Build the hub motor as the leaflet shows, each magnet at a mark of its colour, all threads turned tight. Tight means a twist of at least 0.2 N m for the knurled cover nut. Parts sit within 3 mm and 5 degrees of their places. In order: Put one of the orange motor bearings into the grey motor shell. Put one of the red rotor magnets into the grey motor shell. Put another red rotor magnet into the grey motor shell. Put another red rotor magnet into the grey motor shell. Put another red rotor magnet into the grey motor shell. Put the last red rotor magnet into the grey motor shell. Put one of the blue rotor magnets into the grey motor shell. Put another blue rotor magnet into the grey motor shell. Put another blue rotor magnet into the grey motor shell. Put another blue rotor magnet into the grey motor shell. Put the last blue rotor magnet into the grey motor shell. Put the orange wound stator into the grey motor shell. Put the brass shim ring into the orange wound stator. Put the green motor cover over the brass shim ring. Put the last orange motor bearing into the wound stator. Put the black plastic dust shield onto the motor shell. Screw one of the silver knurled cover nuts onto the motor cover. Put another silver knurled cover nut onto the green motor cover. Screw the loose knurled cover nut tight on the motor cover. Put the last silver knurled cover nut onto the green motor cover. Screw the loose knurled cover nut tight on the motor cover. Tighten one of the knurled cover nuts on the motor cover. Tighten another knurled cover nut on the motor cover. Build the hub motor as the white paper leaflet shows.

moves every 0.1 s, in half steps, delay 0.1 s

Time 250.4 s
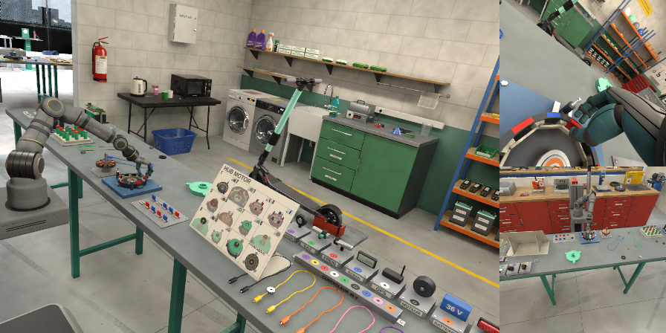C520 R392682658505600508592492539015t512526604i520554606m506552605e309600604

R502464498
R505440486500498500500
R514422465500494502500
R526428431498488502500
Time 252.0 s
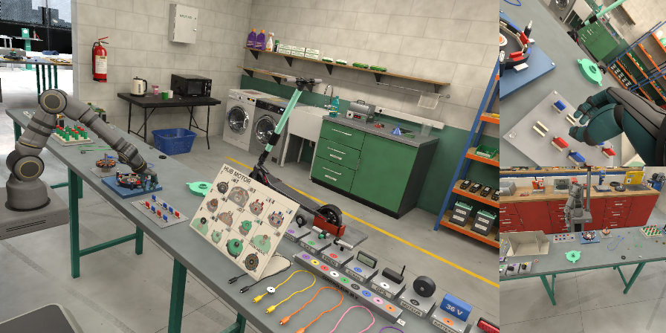C520 R413676600500600500570500572013t513526604i520552606m505552605e334583570

R505584484
R502562494
R500538498
hold
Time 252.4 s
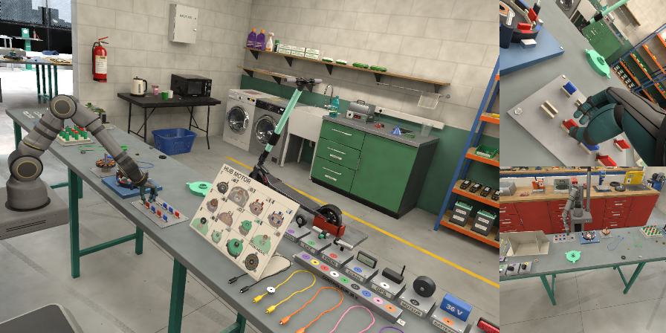C520 R414687598500600500568500573013t513526604i520552606m505552605e341587572

hold
hold
hold
Rt500501500i500497500m500498500
Rt500504500i500494500m500495500
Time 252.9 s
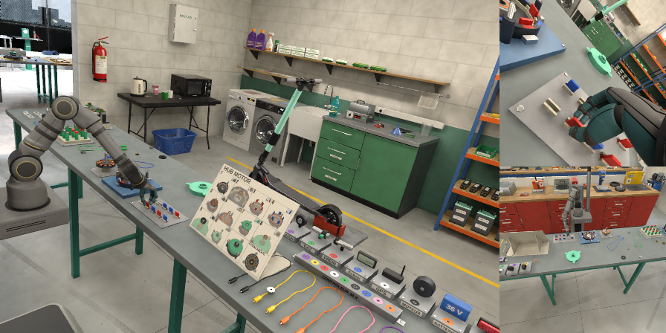C520 R414688598500600500568500573013t513527604i520552606m505552605e341587572

Ri500494500
Rt500504500i500493499m500495500
Rt500504500i500494499m500495500
Rt500501500i500497500m500495500
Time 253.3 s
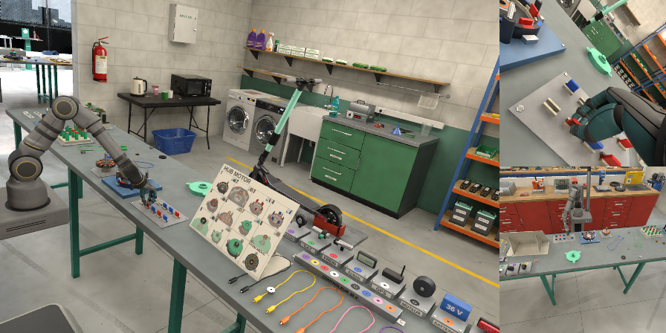C520 R414688598500600500568500573003t513530605i521545606m505546606e341587572

Rt500504499i499498499m500499499
Rt501512495i498495497m500497497
Rt502519492i497492496m499494495
Rt502519492i497490496m499492495
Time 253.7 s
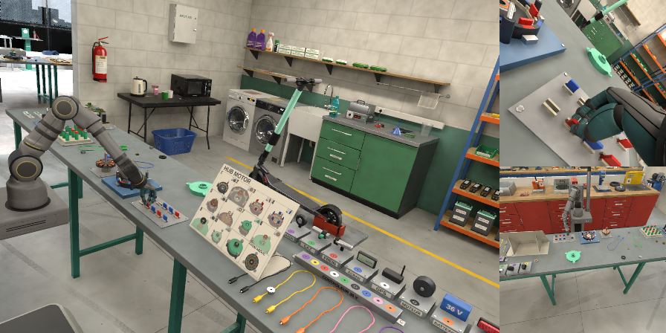C520 R414688598500600500568500573001t513532604i520545605m505545605e341587572

hold
R500498500
R500494500
R500472500i498489495
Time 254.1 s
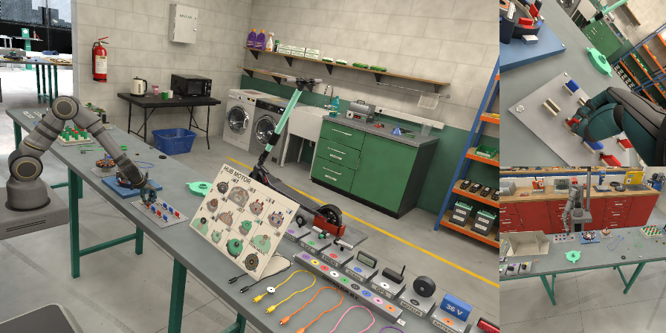C520 R414688598500600500568500573000t513532604i519545606m505545604e341587572

R500448500
R498420504500498500500
R493402512500494500500
R480402537500484500500
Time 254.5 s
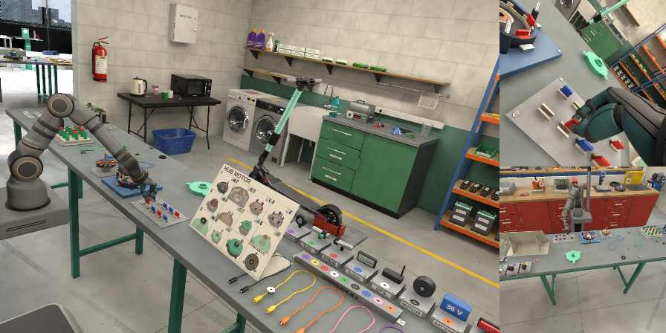C520 R413678598500600500568500574000t512532604i520544605m505545604e336584570

R465416566500474500500
R447444597500462500500
R436468619500452500500
R427486632500446500500
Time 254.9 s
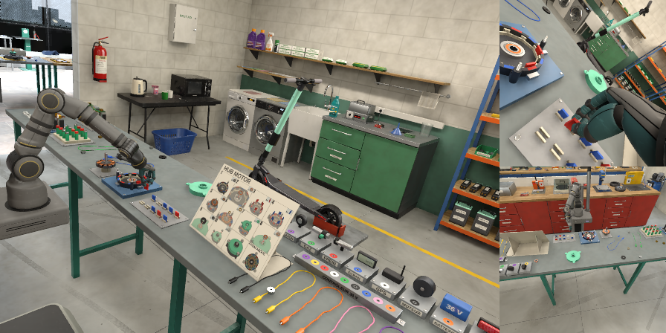C520 R407668610500600500555500583000t512532604i520544605m505545604e330581568

R423496638502444500500e494508536
R423500640502444500500
R423500640502444500500
R425500640502442500500
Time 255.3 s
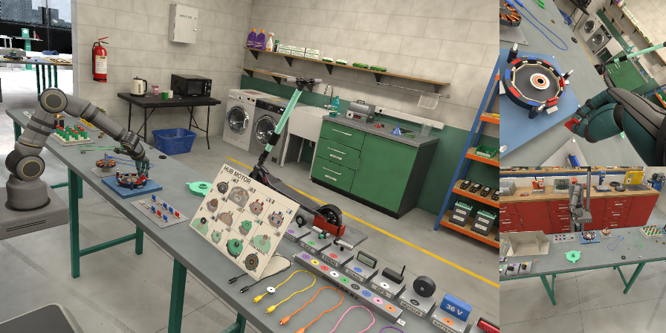C520 R395667631500600500529500596000t512532604i520544605m505545604e330583574

R423500640502442500500
R423500640502442500500
R425504636502446500500
R436518619502452500500
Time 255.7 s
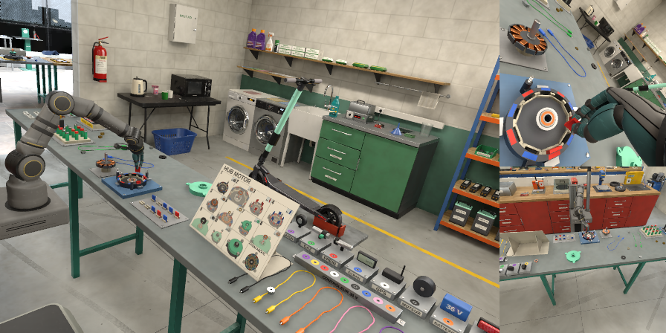C520 R384667652500600501499499600000t512532604i520544605m505545604e331587582

R447536593502462500500
R465552560502474502500
R482560533
R493548514
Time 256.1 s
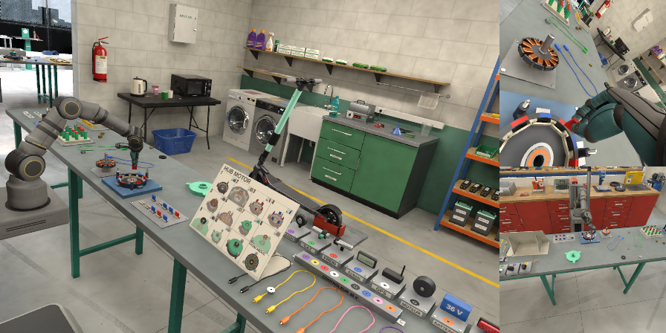C520 R377674664500600501482499598000t512532604i520544605m505545604e334592589

R498530504500498500500
hold
hold
hold
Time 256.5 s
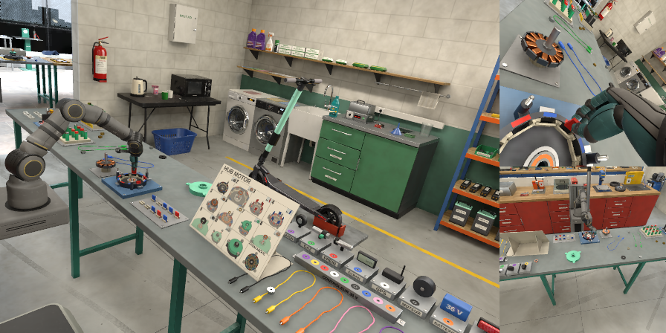C520 R376678664500600501481499598000t512532604i520544605m505545604e336594590

hold
R502500500500502500500
R502500500498506502500
R502502500496506504500
R502504500
R502508500
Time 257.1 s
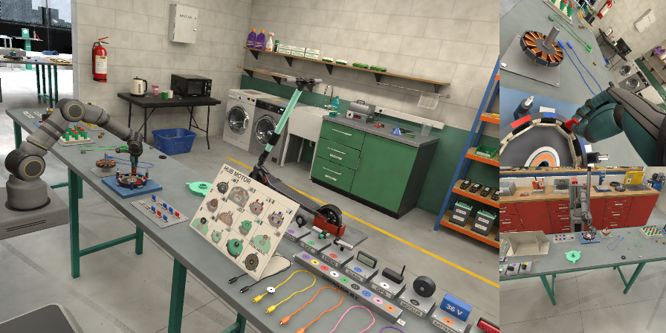C520 R377678664499600500484500599000t512532604i520544605m505545604e335594591

R502508500
R500510500
R500510502
R500512502
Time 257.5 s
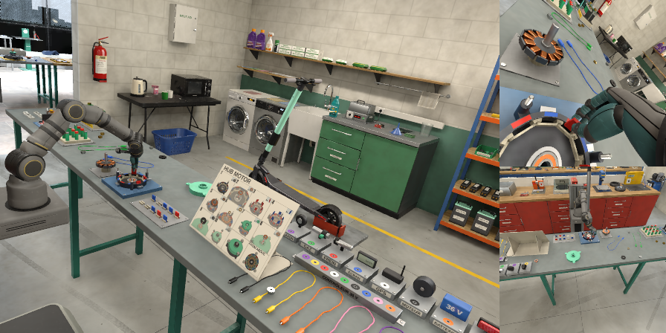C520 R377679664498600499484501599000t512532604i520544605m505545604e336595591

R500512502
R500512500
R500512500
hold
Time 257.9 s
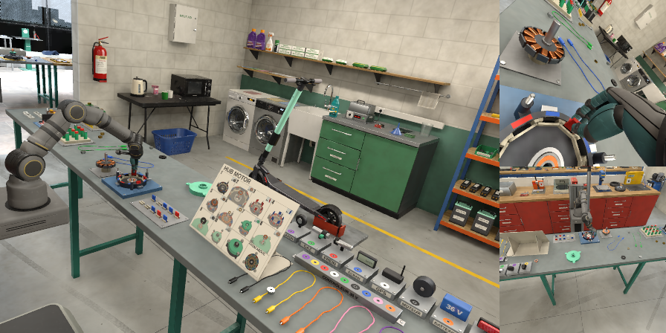C520 R376681665498600499484501599000t512532604i520544605m505545604e336596592

R502506500
Rt502517493m500493497
hold
hold
